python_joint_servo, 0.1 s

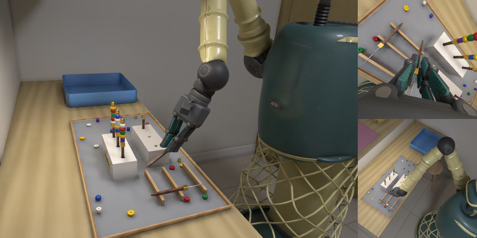R joints 145 -1 37 121 -81 -38 81, 652 36 114, 44 -12 -89, 27 -93 26, 11. Torso joints 539. Camera 1023 678 499, -48 -79 -38, -87 50 6
arm.servo_j([2.535, -0.022, 0.640, 2.105, -1.420, -0.666, 1.405])
arm.gripper.move(0.011)
torso.move(0.539)

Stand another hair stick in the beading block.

arm.servo_j([2.490, 0.079, 0.696, 2.050, -1.228, -0.830, 0.981])
arm.gripper.move(0.000)
